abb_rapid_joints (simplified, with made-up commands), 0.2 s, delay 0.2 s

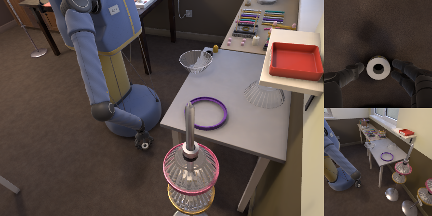R joints 38 33 -124 80 -18 -33 -97, 311 -256 27, 0 0 -100, -69 -72 0, 67, tips 0 -46 176, 15 44 178, -15 44 178. Torso joints 525. Base. Camera 1082 -972 1500, -42 56 -71, 85 51 -10
MoveAbsJ [38.1,33.4,-124.4,80.4,-18.1,-32.6,-97.1], v10, fine, tool0;
g_MoveTo 67.4;
Set_thumb [0.0,-45.7,176.4];
Set_index [15.2,44.0,178.0];
Set_middle [-15.2,44.4,178.3];
Set_torso [525.5];
Set_base [0.0,0.0,0.0];

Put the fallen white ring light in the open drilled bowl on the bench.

MoveAbsJ [37.9,33.2,-124.5,80.0,-17.8,-32.5,-97.2], v10, fine, tool0;
g_MoveTo 57.5;
Set_thumb [0.0,-41.2,176.4];
Set_index [15.2,39.5,178.0];
Set_middle [-15.2,39.9,178.3];
